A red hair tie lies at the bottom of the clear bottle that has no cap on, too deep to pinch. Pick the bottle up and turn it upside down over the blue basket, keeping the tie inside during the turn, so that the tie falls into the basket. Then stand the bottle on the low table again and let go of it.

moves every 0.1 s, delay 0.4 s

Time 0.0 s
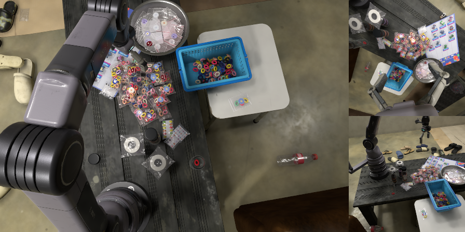C579 R468646317500600501418500558092

hold
R503501497499501501500
R508503493497503502500
R516505487495505503500
R524507481493508505500
R532509475491510508500
R536511471490512510500
R538513469489513511500
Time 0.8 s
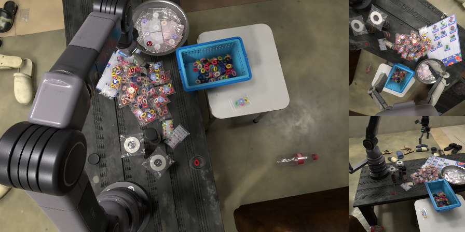C579 R470647315498600498420500560092

R539513469489513511500
R539512468490513511500
R539512468491513512500
R539512468492513513500
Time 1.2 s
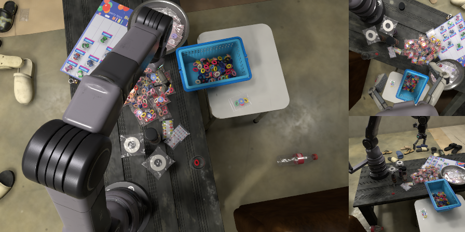C579 R484651304485598486430499572092

R540512469492513513500
R539513469492513513500
R537515470493512513500
R536517470494513514500
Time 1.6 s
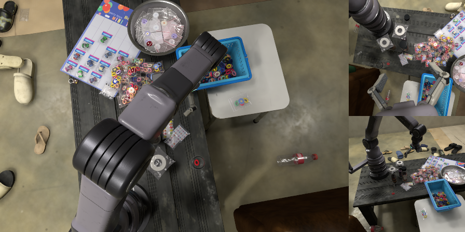C579 R501656291465591478445500584092

R534520471495513514500
R532524471495513514500
R529527472496512514500
R526531473497513515500
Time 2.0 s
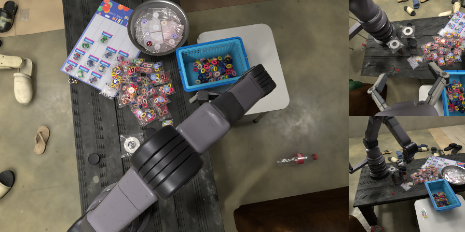C579 R517662278444580477462500592092

R523535475497513515500
R520540476498513515500
R517544476499513515500
R513547478500513514500
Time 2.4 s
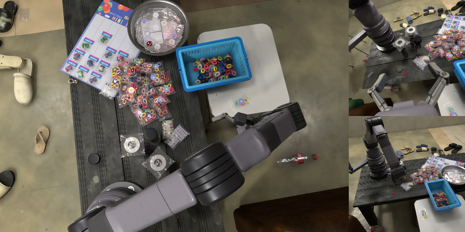C579 R530673266425565485480500598092

R510550480500512514500
R506550483501511513500
R503545486501509511500
R501536490501507508500
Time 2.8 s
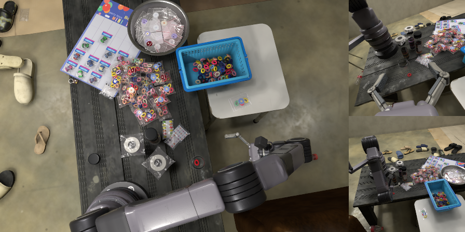C579 R537687257413548497497500600092

R500526493501505505500
R500516496500503503500
R500506499500501501500
R500501500
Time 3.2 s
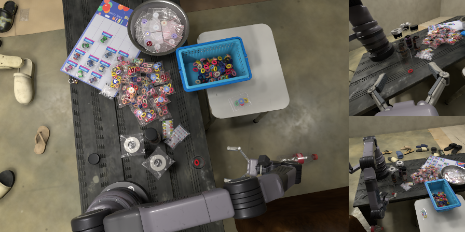C579 R540707249406531512513500599092

hold
hold
R496500500
R490502501
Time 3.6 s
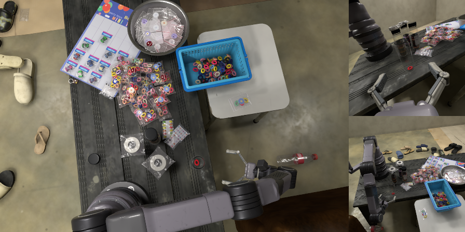C579 R540715247405526517518500598092

R482504502
R475506503
R469507503
R465508503
R466508504
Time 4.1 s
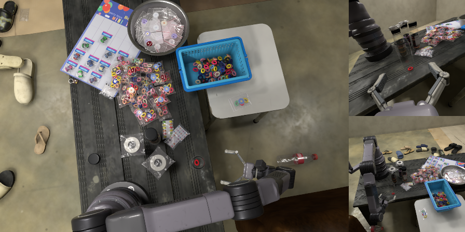C579 R538715247405526517518500598092

R471507504500500500486
R478506504
R483505503
R489503502
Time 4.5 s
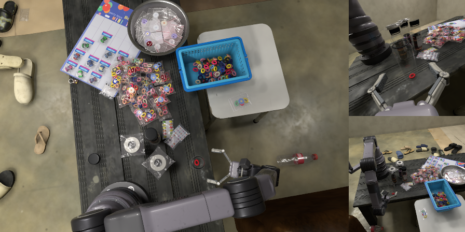C579 R526718249405526517518500598092

hold
hold
R500500500500500500466
hold
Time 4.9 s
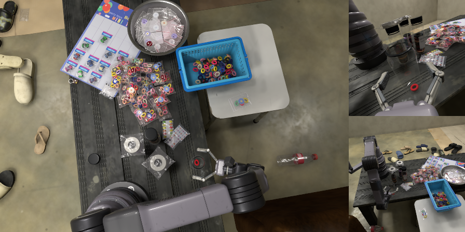C579 R516721250405526517518500598080

hold
hold
hold
hold
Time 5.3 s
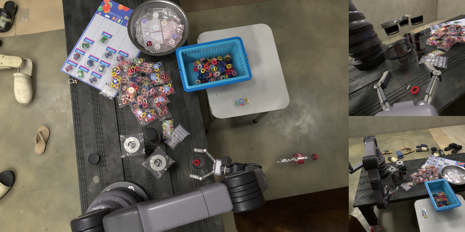C579 R515721250405526517518500598077

hold
R500498500
R500495500
R500488500
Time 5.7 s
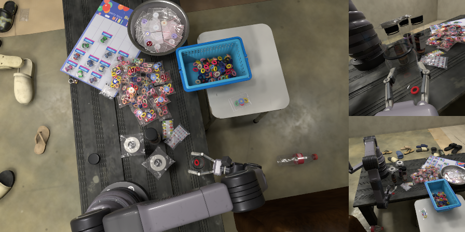C579 R515721250405526517518500598047

R501480501
R502475506500502501500
R503473512500504502500
R504478514500505502500
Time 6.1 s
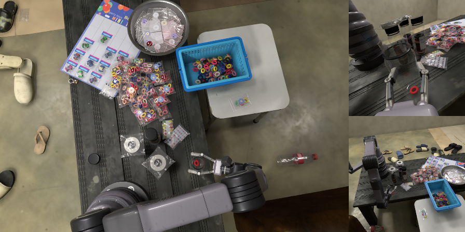C579 R515721250405526517518500598046

R504483513500505502500
R503491508501504501500
R501496503
hold
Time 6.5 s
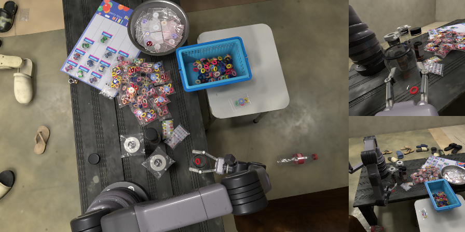C579 R515711253405525520520500598046

hold
R500500501
R501496506500502501500
R503490512500504502500
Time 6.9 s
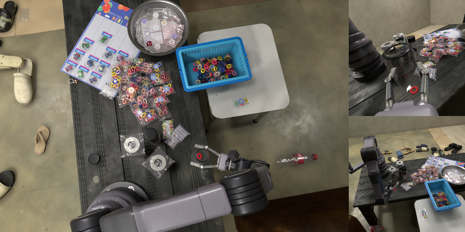C579 R516706256406523525526500597046

R506482521501508502500
R509477529501511503500
R511473538502514504500
R512472544503515505500
